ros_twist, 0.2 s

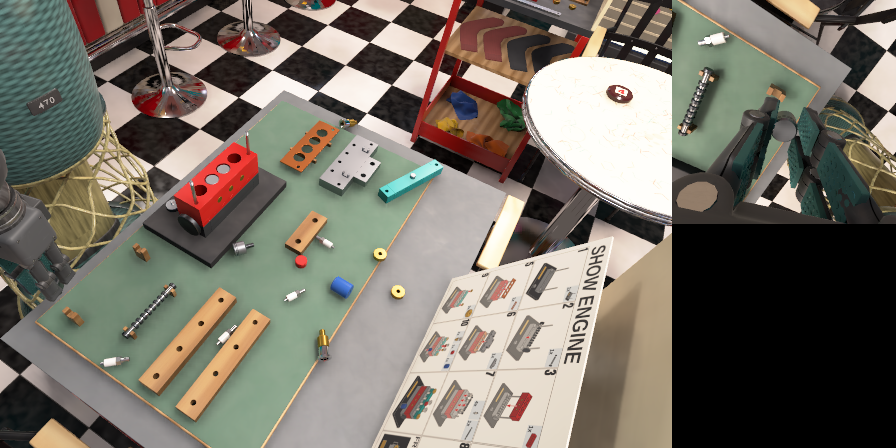R 488 -217 118, 0 -1 -100, -95 -31 0, 21. Base. Camera 970 -283 724, -27 54 -80, 82 56 10

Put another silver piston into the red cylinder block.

twist: {linear: {x: 0.039, y: 0.230, z: 0.114}, angular: {x: 0.00, y: 0.00, z: 0.20}}
gripper: {position: 0.000}
cmd_vel: {linear: {x: 0.000, y: 0.000}, angular: {z: 0.00}}
